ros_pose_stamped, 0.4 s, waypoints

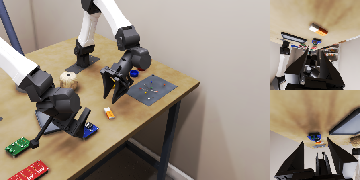R 379 -133 895, 10 66 -75, -99 12 -3, 75. L 397 59 929, -11 -79 -61, 99 -13 -1, 41. Camera 912 -683 1600, -40 72 -57, 85 52 7
right_pose: {position: {x: 0.3793, y: -0.1333, z: 0.8946}, orientation: {x: -0.623, y: 0.697, z: 0.225, w: 0.274}}
right_gripper: {position: 0.0750}
left_pose: {position: {x: 0.3973, y: 0.0594, z: 0.9286}, orientation: {x: 0.673, y: 0.593, z: -0.334, w: 0.289}}
left_gripper: {position: 0.0410}

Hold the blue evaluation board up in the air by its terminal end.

right_pose: {position: {x: 0.3871, y: -0.1148, z: 0.8856}, orientation: {x: -0.614, y: 0.699, z: 0.233, w: 0.284}}
right_gripper: {position: 0.0700}
